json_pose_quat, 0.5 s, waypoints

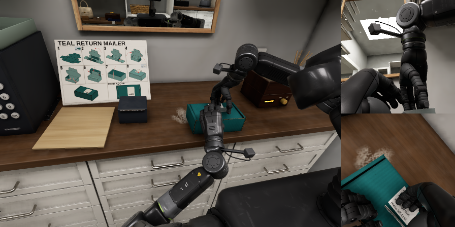R 519 -106 99, -32 -7 -95, 93 19 -32, 72, tips 15 3 124, 21 89 126, 4 91 125, -12 91 122, -27 92 108. L 483 -73 104, 83 -51 -24, -40 -23 -89, 14, tips 15 -32 124, 21 -62 125, 4 -62 125, -13 -62 122, -27 -64 110. Base. Camera -16 251 485, 79 -21 -58, -22 -97 6
{"right": {"position": [0.519, -0.106, 0.099], "rotation": [0.102, -0.624, -0.764, 0.129], "gripper": 0.072, "thumb": [0.015, 0.003, 0.124], "index": [0.021, 0.089, 0.126], "middle": [0.004, 0.091, 0.125], "ring": [-0.012, 0.091, 0.122], "little": [-0.027, 0.092, 0.108]}, "left": {"position": [0.483, -0.073, 0.104], "rotation": [0.181, -0.518, 0.592, -0.590], "gripper": 0.014, "thumb": [0.015, -0.032, 0.124], "index": [0.021, -0.062, 0.125], "middle": [0.004, -0.062, 0.125], "ring": [-0.013, -0.062, 0.122], "little": [-0.027, -0.064, 0.110]}, "base": [0.000, 0.000, 0.000]}

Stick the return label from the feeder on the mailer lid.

{"right": {"position": [0.518, -0.107, 0.086], "rotation": [0.112, -0.622, -0.761, 0.146], "gripper": 0.083, "index": [0.021, 0.108, 0.122], "middle": [0.005, 0.095, 0.127], "little": [-0.027, 0.093, 0.108]}, "left": {"position": [0.485, -0.069, 0.105], "rotation": [0.179, -0.518, 0.595, -0.588], "gripper": 0.015}}
